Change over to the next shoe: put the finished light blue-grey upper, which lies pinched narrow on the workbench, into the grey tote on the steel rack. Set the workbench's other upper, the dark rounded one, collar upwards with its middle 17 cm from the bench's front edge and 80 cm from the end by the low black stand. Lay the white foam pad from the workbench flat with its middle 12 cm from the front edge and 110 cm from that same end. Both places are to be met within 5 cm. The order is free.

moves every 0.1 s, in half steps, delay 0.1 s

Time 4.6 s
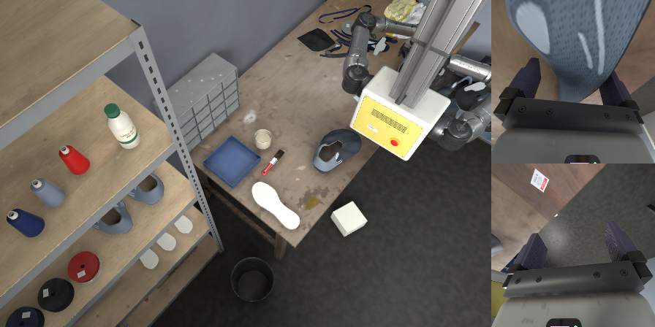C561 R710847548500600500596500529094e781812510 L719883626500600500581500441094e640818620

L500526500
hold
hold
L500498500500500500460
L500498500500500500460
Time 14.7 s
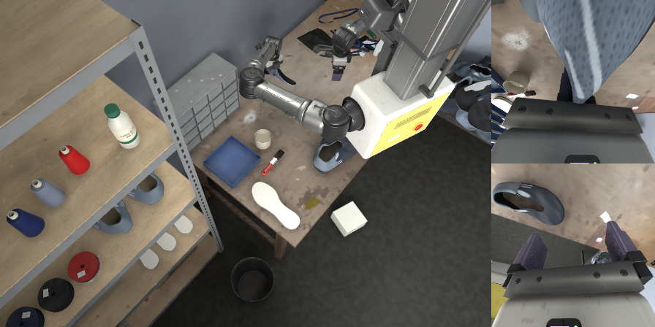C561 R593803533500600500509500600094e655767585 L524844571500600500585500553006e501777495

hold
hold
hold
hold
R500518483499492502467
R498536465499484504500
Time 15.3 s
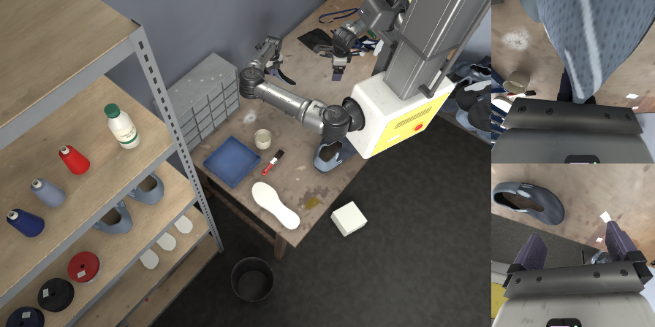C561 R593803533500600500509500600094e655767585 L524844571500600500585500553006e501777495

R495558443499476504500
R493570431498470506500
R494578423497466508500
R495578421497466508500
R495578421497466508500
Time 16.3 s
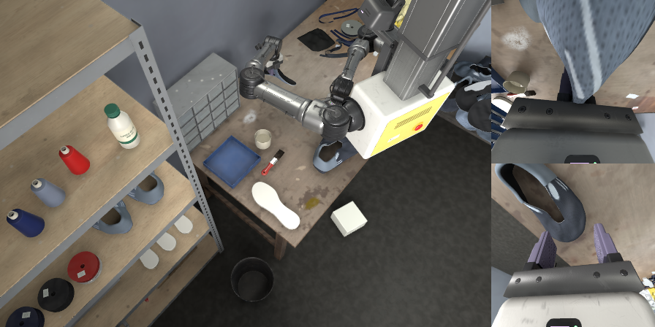C561 R591841496491599494455501589061e634793572 L524844571500600500585500553006e501777495

R496582441497470508500
R499578457498468506500
R500562477498474506500
R499544491497482503500
R499522497497490501500
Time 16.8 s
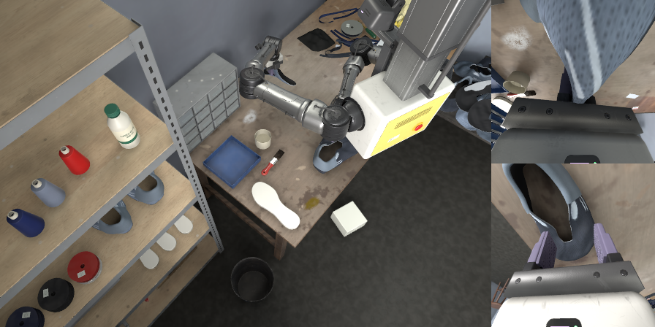C561 R590859484488599489435500576061e628806564 L524844570500600500585500553006e501777495

hold
hold
hold
hold
R500520500
R501540498
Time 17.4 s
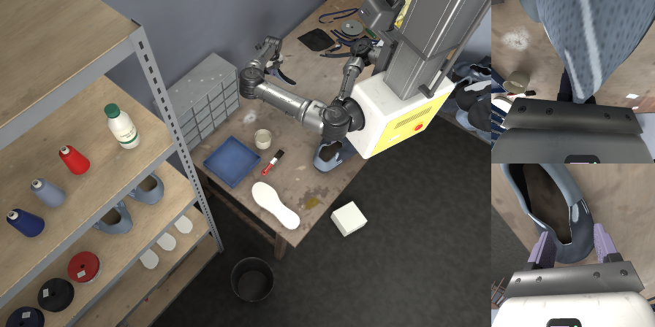C561 R590862484487598488432500573061e629807564 L524844571500600500585500553006e501777495

R501552496
R499552496e502522488
R498552495
R495548496
R496544494
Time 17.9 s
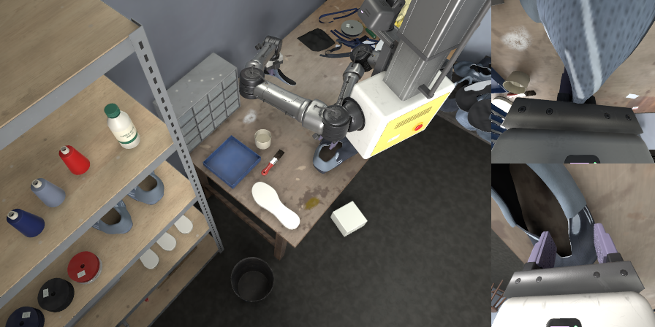C561 R589875483488598488432500573061e630813561 L524844571500600500585500553006e501777495

R496536494
R497522497
hold
hold
R500498500500500500460
R500498500500500500460
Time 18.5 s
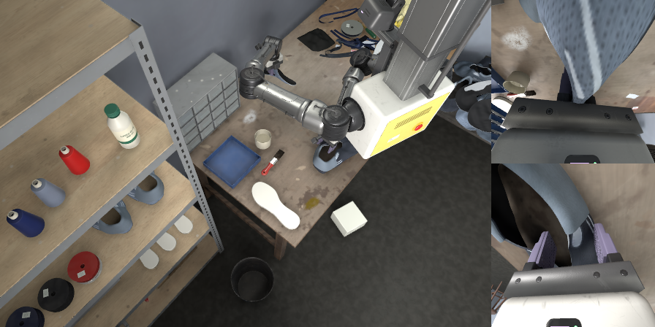C561 R589882482488598488432500573061e631817558 L524844571500600500585500553006e501777495

R500500500500500500460
R499500502500500500460
R500500500500500500460
R500500500500500500460
hold
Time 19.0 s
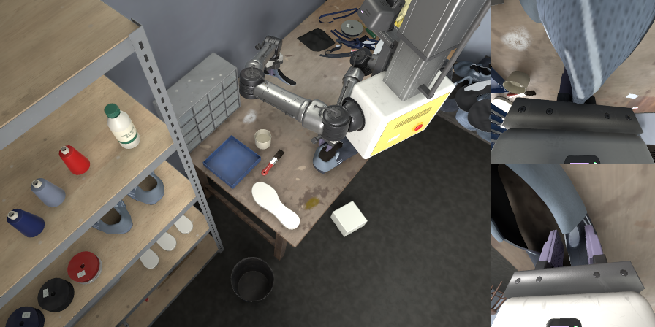C561 R589881482488598488432500573031e631817558 L524844571500600500585500553006e501777495

hold
hold
hold
hold
hold
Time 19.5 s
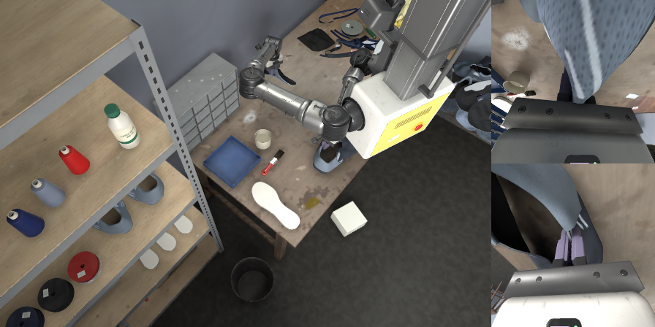C561 R589882482488598488432500573002e631817558 L524844571500600500585500553006e501777495

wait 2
R500474500
R500446500
R502424505
R508414514
R524416528
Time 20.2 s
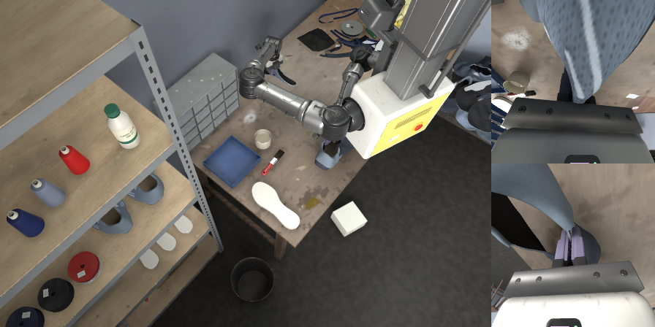C561 R589870483488598488432500573002e630813561 L524844570500600500585500553006e501777495

R539426546e529442549
R554448567
R566468582503500499500 L501498498
R574486589 L496496475500504500500
R574496589 L491490450500508500500
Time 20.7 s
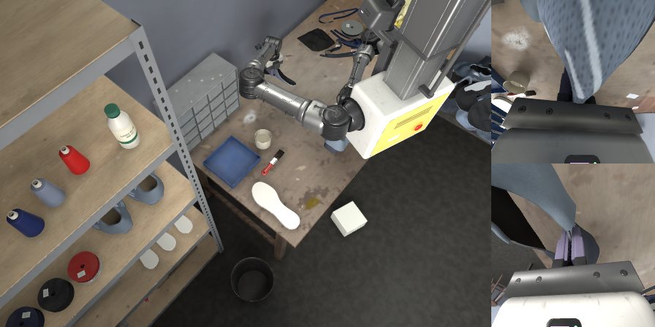C561 R602855498488599489432500573002e641799574 L524844570500600500585500553006e500777495

R572500588500498500500 L485486420500514500500
R574502589501498498500 L481482401500518500500
R575502591 L480480391498520499500
R575500591e634442517 L479478390498520499500e460478400
R575500591503498499500 L479480388498520499500e462476399
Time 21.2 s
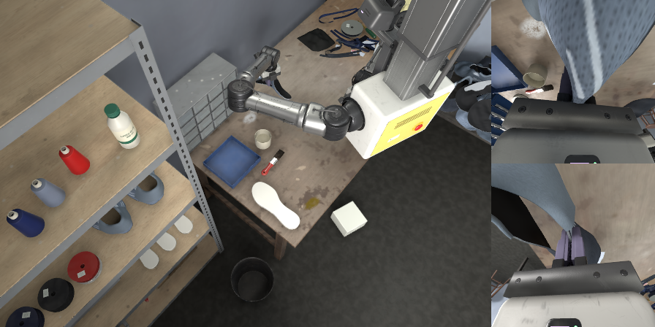C561 R621855522488599489431500573002e675789586 L520840547499600501592500540006e490774477

R573500591 L479480388498520499500
R574500589 L479480388498520499500
R573498591 L479478388498518499500
R573500591e625478454 L479478390498520499500
R573502593503500499500 L477478389498520499500
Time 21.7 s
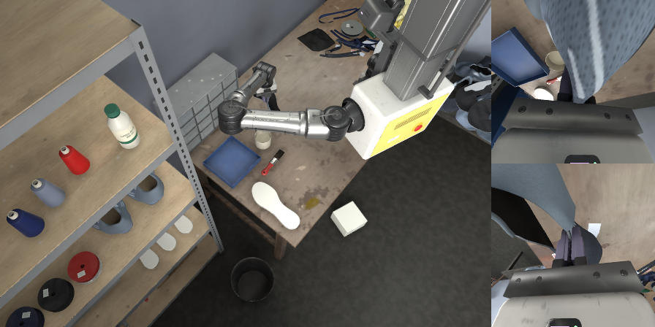C561 R640855546489599489431500572002e710776583 L514834518500600500597500524006e482770448

R575502591 L479480390500520500500
R573502591503498499500e590494446 L481484395498518499500
R575498591e578500445 L485484418498514499500
R575500591501498496500 L489488443500510500500
R573498593 L493494472500506500500
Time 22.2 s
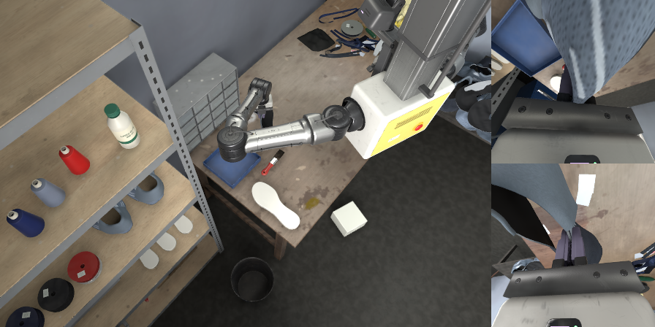C561 R660855569490599490430500572002e736773569 L510830493500600500600500509006e484769419

R573500593 L497498490
R573506591
R572514588503498499500
R560528573
R549544558
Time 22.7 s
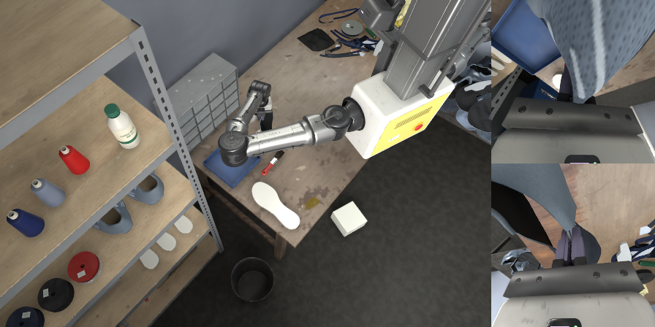C561 R679857592491599491430500571002e745772561 L509829491500600500600500507006e485769414

R532556541e480508518
R520564527
R509566516
R506570507
R502562501
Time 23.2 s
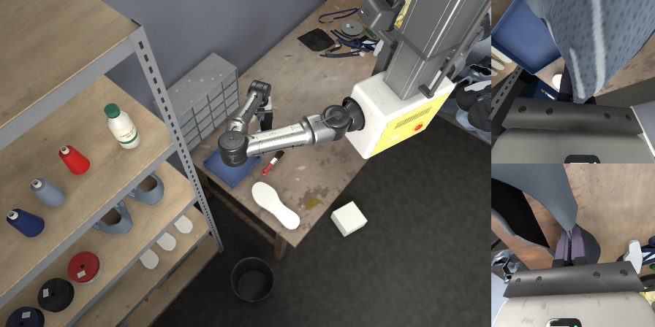C561 R685873601491599491429500571002e741775565 L509829491500600500600500507006e485769414

R500552500
R500530500
hold
R500502500
hold
hold
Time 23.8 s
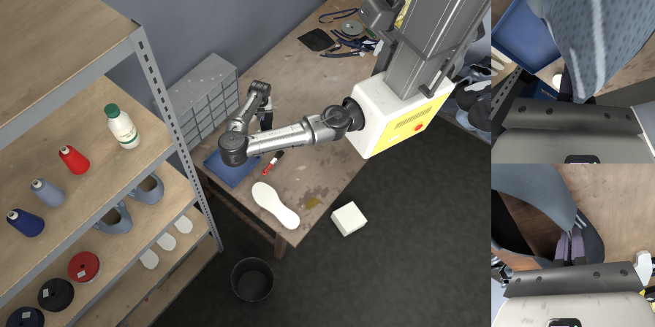C561 R686882601491599491429500571002e736780568 L509829491500600500600500507006e485769414

hold
R500500500500500500538
hold
hold
hold
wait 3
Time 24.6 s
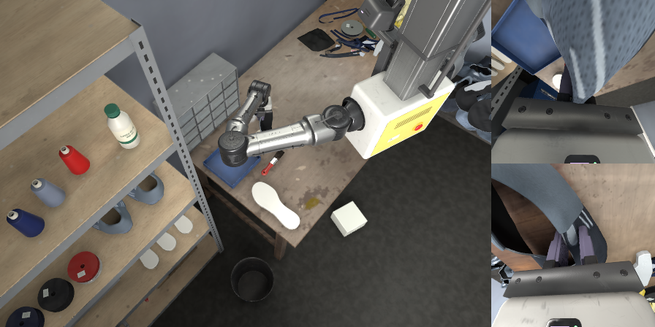C561 R686882601491599491429500571025e736780568 L509829491500600500600500507006e485769414

hold
hold
hold
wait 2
R500476500503498499500
R499450502503494499500
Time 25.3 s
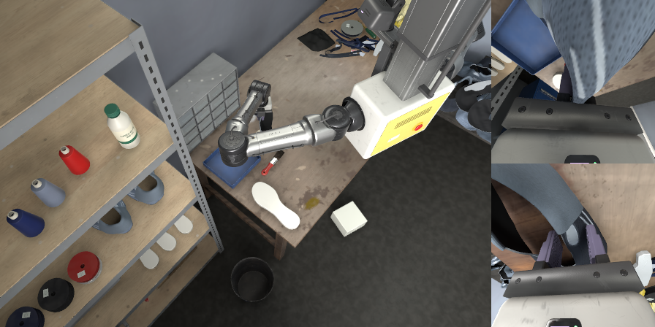C561 R686881601491599491429500571040e736780568 L509829491500600500600500507006e485769414

R498424516503492497500
R497414533503490497500
R490422562505488498500
R488444585503486497500
R484470603504486495500
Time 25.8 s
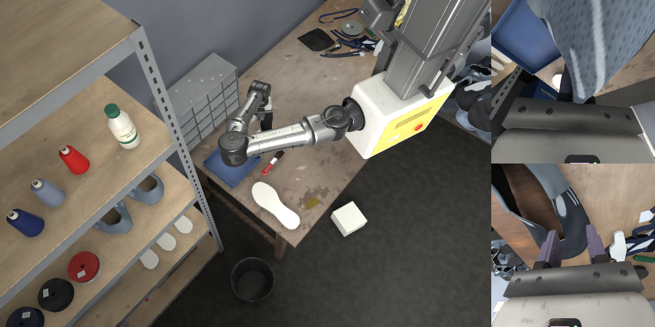C561 R685863610494600494423499564040e740774565 L509829491500600500600500507006e485769414

R482490608504488495500
R483506609505490498500
R484518607505490498500
R486538595506488496500
R488554579506488496500
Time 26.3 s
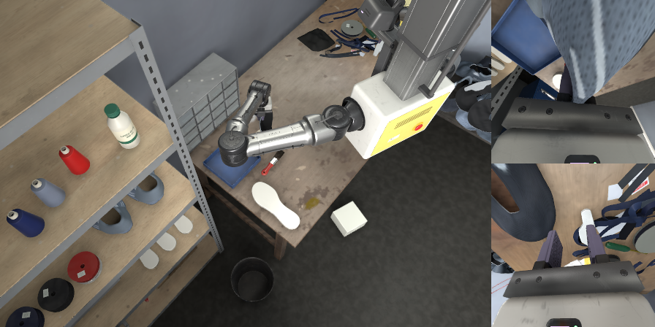C561 R681862637498600497417500556040e723777577 L509829491500600500600500507006e485769414

R494560547505490498500
R498554518505492498500e460534511
R503534503e481514506
hold
hold
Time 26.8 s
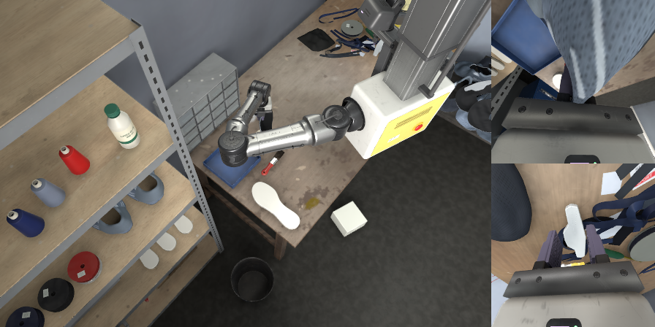C561 R679874646500600500413500550040e709786581 L509829491500600500600500507006e485769414

hold
hold
R495518496
R492534493
R491544490
R495546492
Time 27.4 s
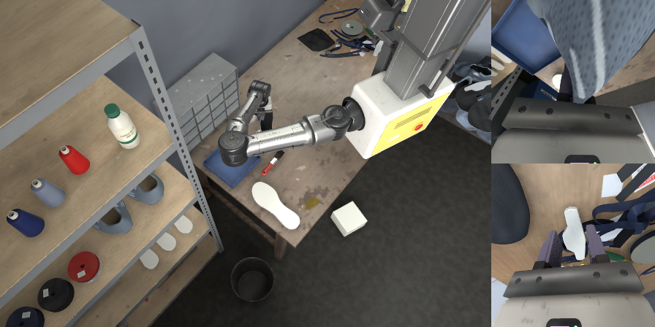C561 R678877645500600500413500550040e707788581 L509829491500600500600500507006e485769414

R498546495
R499544497
R498540499
R500534500
R500520500
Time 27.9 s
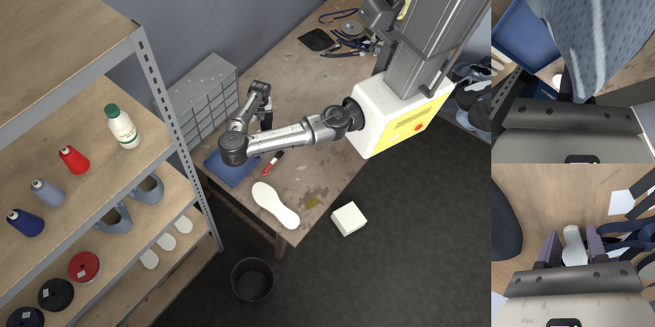C561 R678888644500600500413500550040e702797581 L509829491500600500600500507006e485769414

hold
hold
R500500500500500500468
R500500500
hold
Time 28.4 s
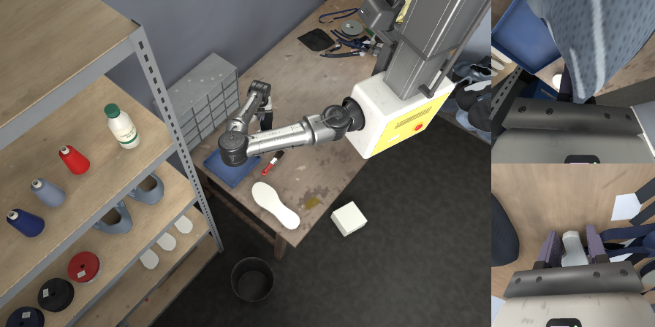C561 R678891644500600500413500550040e701799580 L509829491500600500600500507006e485769414

hold
hold
hold
hold
hold
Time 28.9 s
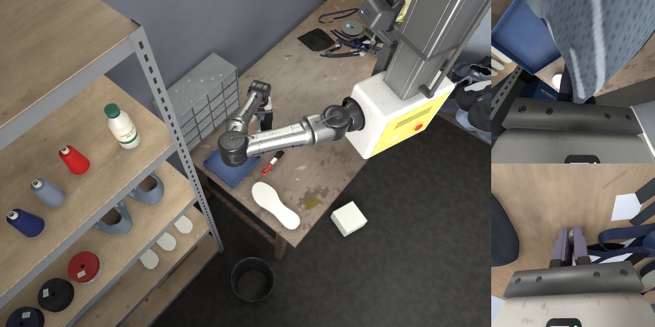C561 R678891644500600500413500550008e701799580 L509829491500600500600500507006e485769414

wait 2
R500474500
R498448499
R492426493e543436505
R483424477500502500500e545432504
R462436452498512499500
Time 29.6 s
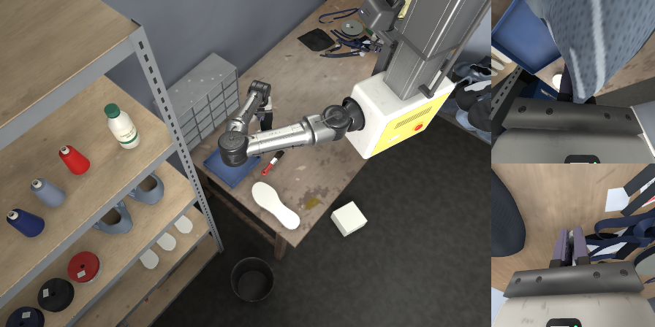C561 R677884644500600500413500550008e706791581 L509829491500600500600500507006e485769414

R445460429498522499500
R431482415500526500500
R429494410500526500500e506480502
R429500410497524501500e497484503
R426500411497524501500e487492506
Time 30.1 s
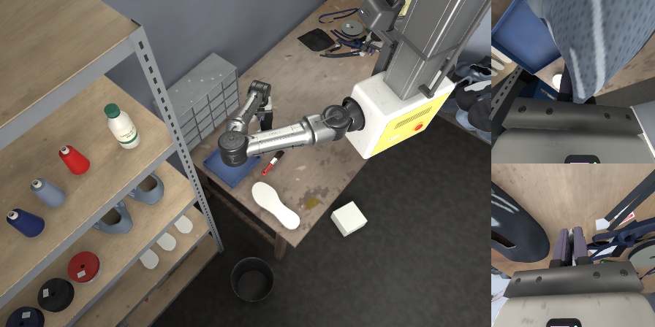C561 R663872626500600501423500564008e714780581 L509829491500600500600500507006e485769414

R427500409500522500500e483496506
R429502408500522500500e478498509
R434500408500522500500
R436500406498522499500
R442500402497524501500
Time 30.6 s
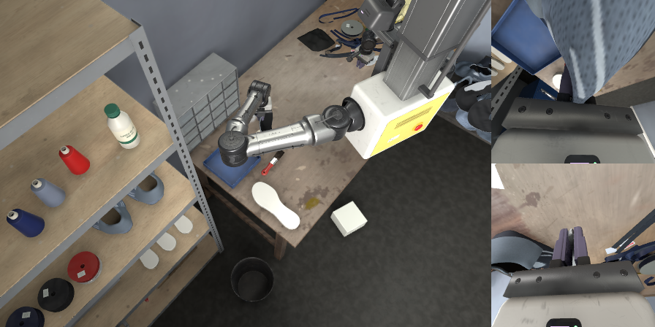C561 R645872602500600501438500578008e709779582 L509829491500600500600500507006e485769414

R448502398499524502500
R458500393500526500500
R468500390500528500500e471518504
R481500389498530499500e480522501
R494500387498530499500e485526499
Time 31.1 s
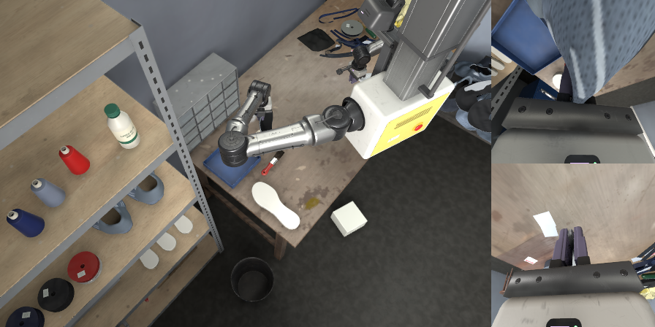C561 R633872578500600501454500589008e702783584 L509829491500600500600500507006e485769414

R512500387500530500500 L500500500
R525502390499530502500
R533504393499528502500
R533510397498526499500
R528526412498520499500e497552484
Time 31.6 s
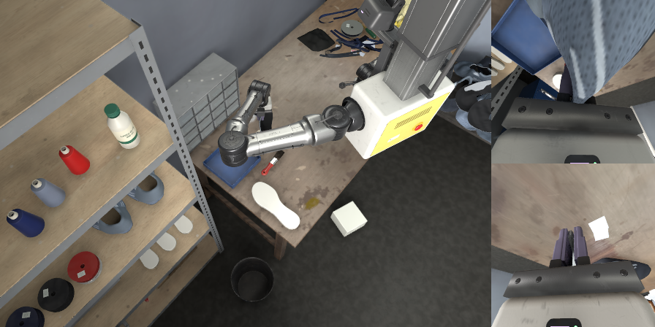C561 R636872546500600500481499598008e702793582 L509829491500600500600500507006e485769414

R522542435500516500500e494552483
R514556461e494548483
R508562477e493542485
R503560491e492534486
R501552498e493526489
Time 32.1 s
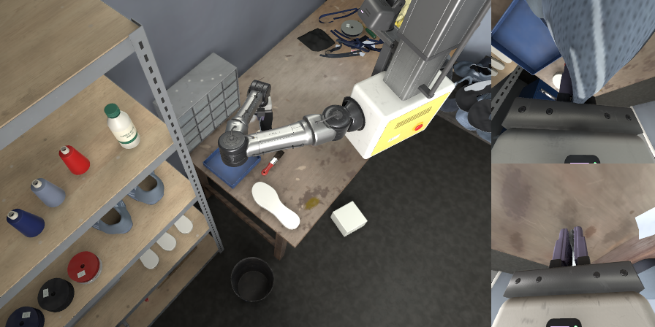C561 R641884531500600500493500600008e700806578 L509829491500600500600500507006e485769414

R500530500
hold
hold
hold
hold
hold
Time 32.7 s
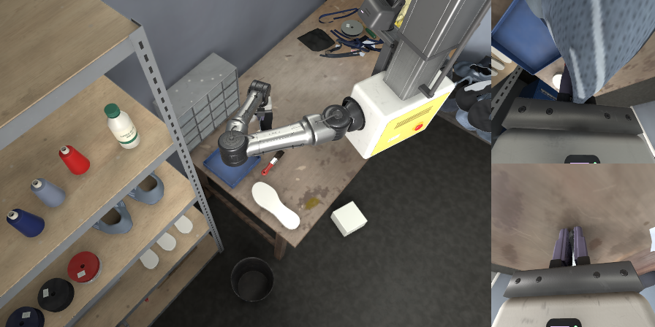C561 R641891531500600500493500600008e699809576 L509829491500600500600500507006e485769414

R500500500500500500535
hold
hold
hold
hold
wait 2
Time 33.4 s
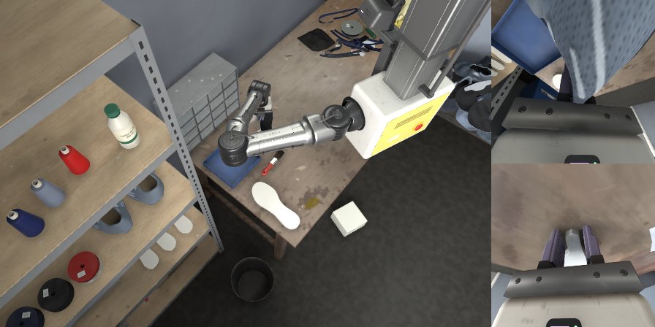C561 R641891531500600500493500600036e699809576 L509829491500600500600500507006e485769414

hold
hold
hold
R499476502 L514504486503500492500
R499448502 L532512471504498484500
R500420500 L549518454505496474500
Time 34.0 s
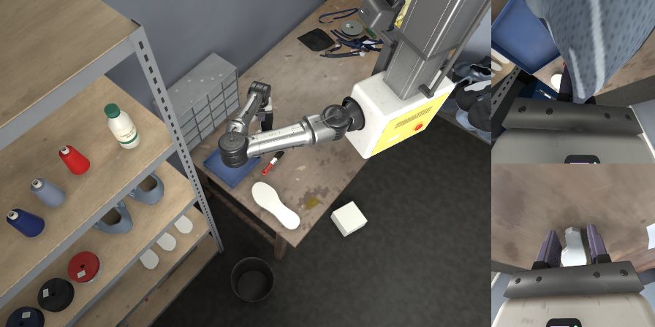C561 R641887531500600500493500600043e700808576 L511830489504600501600496507006e485769413

R499404497e503452520 L561522444506496466500
R487394495e487450523 L566524437507496462500
R472394490e468454524 L568524437508496460500
R454400485e442462524 L566522437508496460500
R440410482e419464524 L566522435507496462500
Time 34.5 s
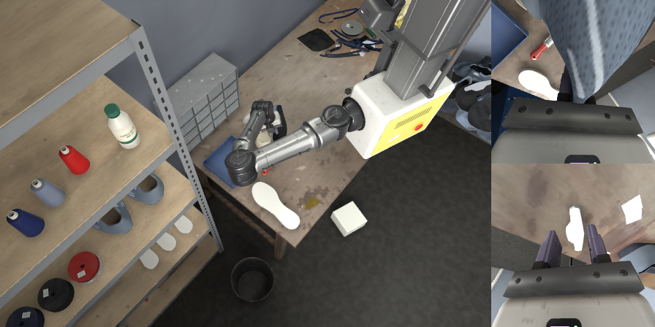C561 R637862530500600500493500600043e698797581 L527836474534594508593466510006e492771396

R431414479498500499500 L566522437507496462500
R429414478 L568522437507496462500e543498441
R432414477 L566522437506496462500e541500445
R434414476 L566520437506498462500
R432414475 L566520437506498462500
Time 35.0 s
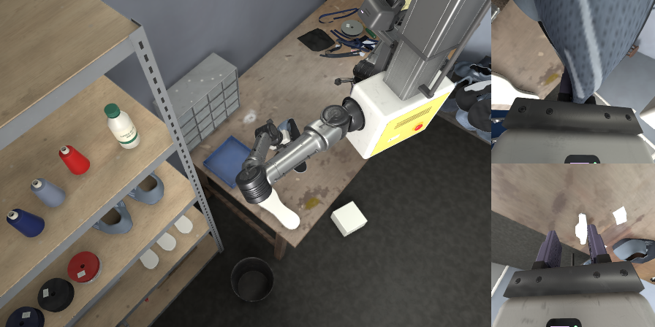C561 R620839524500600500493500600043e676787586 L544842458562577515576436510006e503770379

R429414478 L566518437506498462500
R431414479 L563518438506498462500
R432414477 L558518440504498465500
R434416478 L545514453504498472500
R431416479 L531510467503498480500
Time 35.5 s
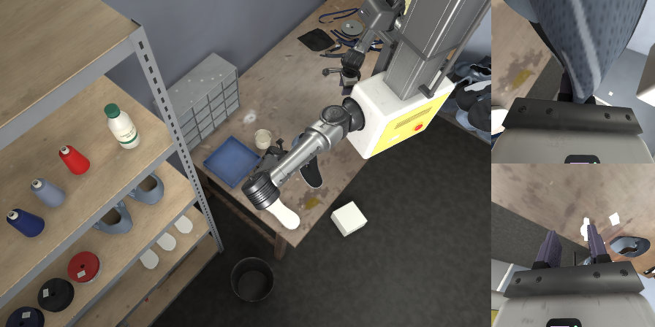C561 R602816518500600500493500600043e653773584 L561847442583552520551414508005e509769373

R433418480 L517504483502500490500
R437422479
R450438484 L500500500
R466456489
R483478494e488488493 Le453468553
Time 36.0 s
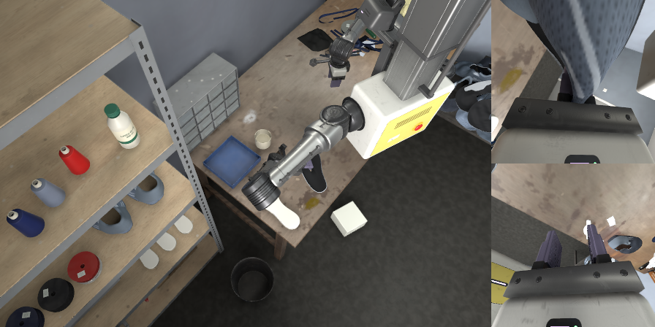C561 R587797513500600500493500600043e638759578 L564848439587546520545411507005e509769373

Re495492496
R497500501
hold
hold
hold
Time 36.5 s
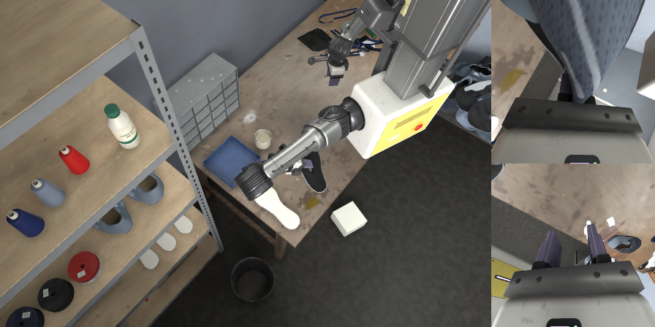C561 R586795513500600500493500600043e636757577 L564848439586546520545411507005e503765379

hold
hold
R500500500 L500500500
hold
R497500501
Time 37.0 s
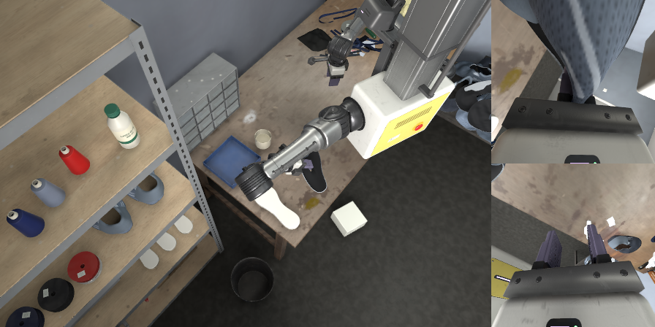C561 R586795513500600500493500600043e636757577 L564848439586546520545411507005e503765379

hold
R500500500
B500501500
B498505499
B496511498
B493518498
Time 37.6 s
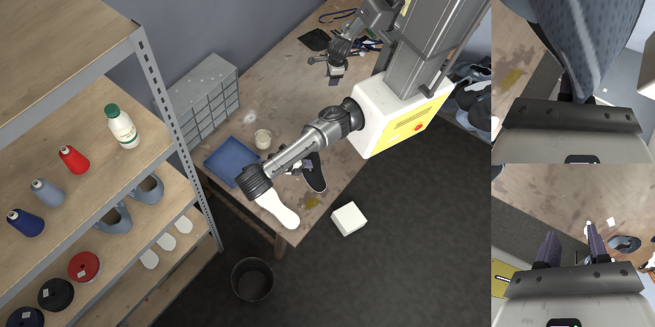C561 R585795513500600500493500600043e636757576 L563848439587546520545411507005e503765379

B491524498
B489529497
B487534495
B484539495
B482545494
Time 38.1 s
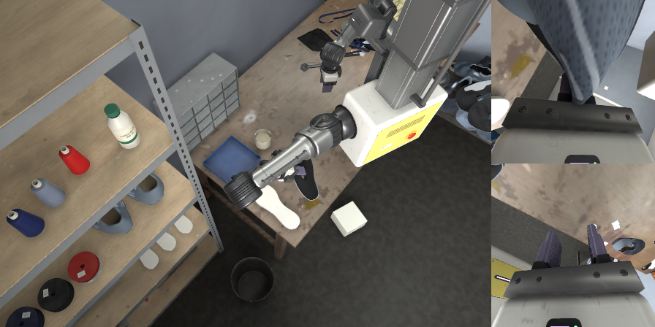C561 R577795503500600500494500600043e628757566 L554848429587546519545411507005e493765370

B480549494
B479553493
B477557493
B475560493
B473563492
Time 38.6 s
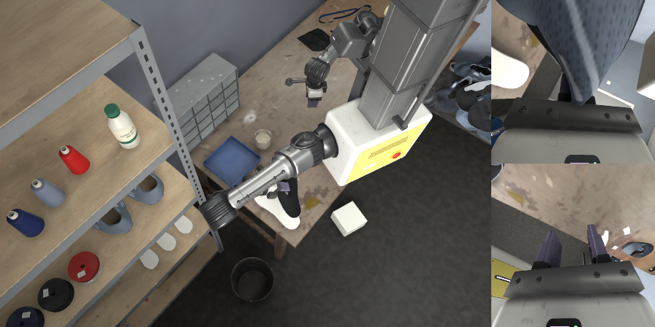C561 R560795483500600500496500600043e612757545 L535848409587546517546411506005e472765352

B472566492
B471568491
B470568491
B468569491
B468570492
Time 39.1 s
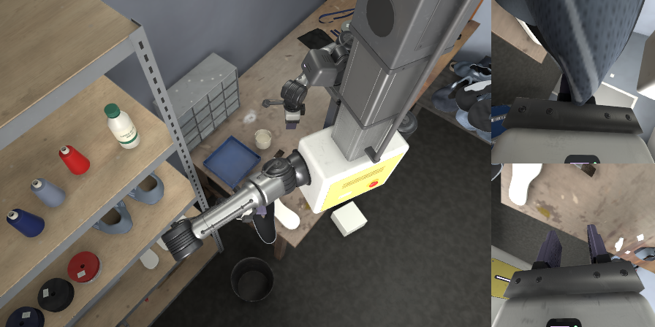C561 R537795456500600500499500600043e591757516 L510848383588546515546411504005e446765328

B468570491
B467569491
B467568491
B468565492
B468563492
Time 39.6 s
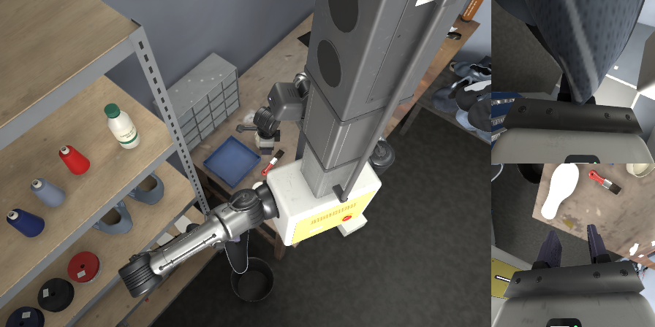C561 R515795430500600500502500600043e569757486 L486848358588546512546411503005e417765302

B469561492
B471558492
B472555493
B473550494
B475546494
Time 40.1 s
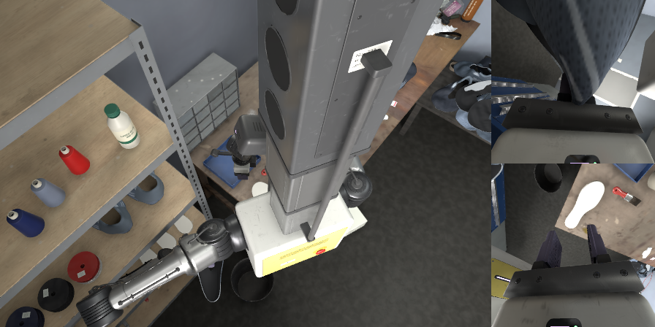C561 R491795402500600500505500600043e549757459 L460848331588546509546411502005e393765280

L502500500 B478542494
B480537495
B482532496
B485527497
B488521497
